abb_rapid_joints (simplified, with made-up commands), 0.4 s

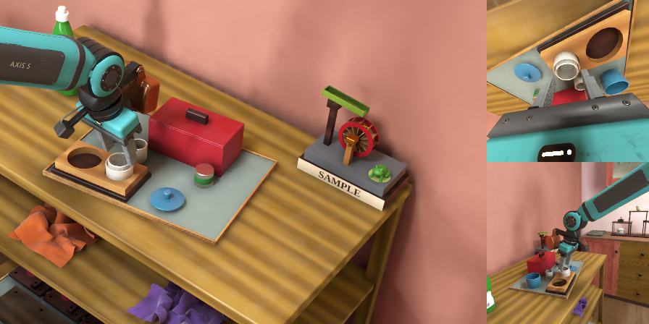R joints 3 3 116 0 44 0, 706 -38 82, 29 -1 -96, 6 100 1, 51. Camera -206 -829 1032, 68 39 -62, 56 -83 9
MoveAbsJ [3.5,3.1,115.9,0.5,43.9,-0.4], v10, fine, tool0;
g_MoveTo 50.7;

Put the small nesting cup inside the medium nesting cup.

MoveAbsJ [1.9,7.9,109.6,-0.4,45.4,0.7], v150, fine, tool0;
g_MoveTo 46.7;
